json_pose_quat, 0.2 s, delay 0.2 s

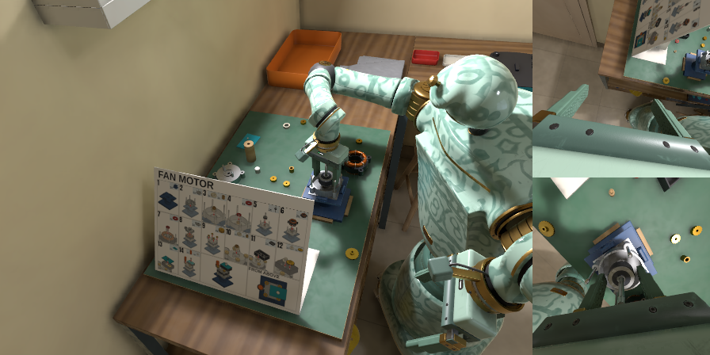R 426 -147 956, 0 0 -100, 65 -76 0, 54. L 401 340 1135, 43 -26 -86, -50 -87 1, 110. Base. Camera 621 569 1728, -2 -70 -72, -98 14 -11
{"right": {"position": [0.426, -0.147, 0.956], "rotation": [0.001, 0.938, 0.346, -0.001], "gripper": 0.054}, "left": {"position": [0.401, 0.340, 1.135], "rotation": [0.070, 0.933, -0.248, 0.251], "gripper": 0.110}, "base": [0.000, 0.000, 0.000]}

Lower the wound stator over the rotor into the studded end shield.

{"right": {"position": [0.426, -0.147, 1.019]}}
